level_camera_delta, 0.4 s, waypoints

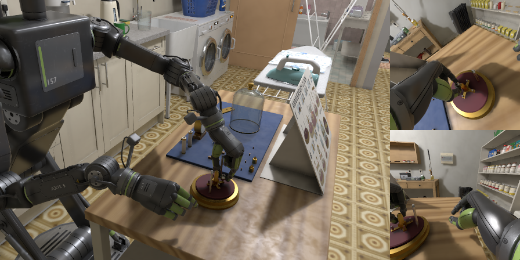R 21 520 592, 73 64 22, 60 -46 -66, 0, tips 15 37 124, 16 57 126, 6 44 75, -10 40 66, -21 39 59. L 114 535 735, -7 99 -13, -87 0 49, 4, tips 15 -33 124, 16 -61 126, 7 -44 66, -10 -42 59, -21 -40 53. Base. Camera 596, 3 47 88, 100 -6 0

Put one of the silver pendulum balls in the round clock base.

R500500500500500500501t500500500i500500500m500500500r500501500l500500500 L500505500500500500496t501494498i500506498m500500500r500500500l500500500 B500500500
